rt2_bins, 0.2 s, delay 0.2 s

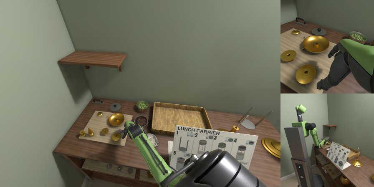R 548 -185 81, 25 34 -91, 82 -57 1, 53, tips 15 0 124, 15 93 125, 6 44 74, -10 41 66. Base. Head -33 40. Camera 121 -46 803, 64 -42 -64, -55 -84 0

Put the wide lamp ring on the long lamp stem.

0 128 129 128 128 128 129 115 128 128 128 128 128 128 128 128 128 128 128 128 128 128 128 128 128
